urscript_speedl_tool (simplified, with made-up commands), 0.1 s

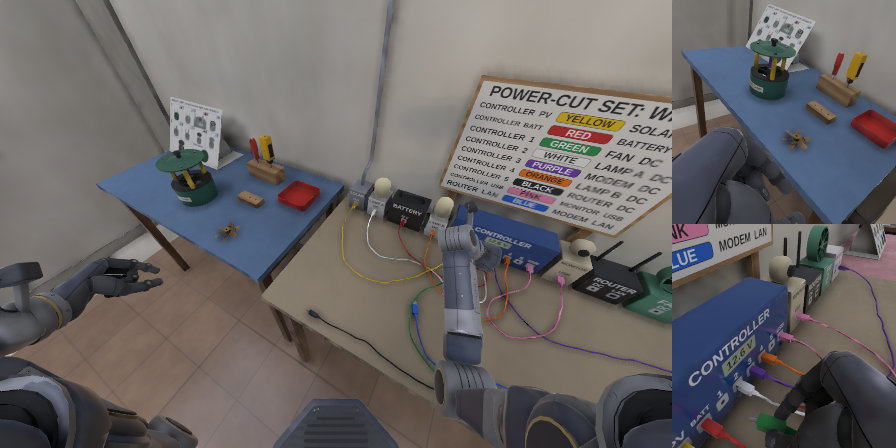R 435 568 426, 18 82 53, 94 0 -33, 1, tips 16 36 124, 16 59 125, 7 45 63, -10 42 56, -22 41 51. L -381 411 247, 56 70 45, 62 0 -78, 9, tips 15 -30 124, 16 -64 126, 6 -43 74, -10 -40 66, -21 -39 60. Base. Head 0 46. Camera 671, 0 72 70, 100 0 0

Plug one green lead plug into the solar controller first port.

right: speedl(in_tool([0.036, 0.082, 0.129, -0.39, 0.01, 0.50]), a=5)
right: rq_move(255)
right: set_thumb([-0.001, 0.016, -0.005])
right: set_index([0.005, -0.016, -0.010])
right: set_middle([0.000, -0.001, -0.012])
right: set_ring([0.000, 0.000, 0.000])
right: set_little([0.000, 0.000, 0.000])
left: speedl(in_tool([0.000, 0.000, 0.000, 0.00, 0.00, 0.00]), a=5)
left: rq_move(232)
left: set_thumb([0.000, 0.000, 0.000])
left: set_index([0.000, 0.000, 0.000])
left: set_middle([0.000, 0.000, 0.000])
left: set_ring([0.000, 0.000, 0.000])
left: set_little([0.000, 0.000, 0.000])
set_base([0.000, 0.000, 0.00])
set_head([0.00, 0.00])
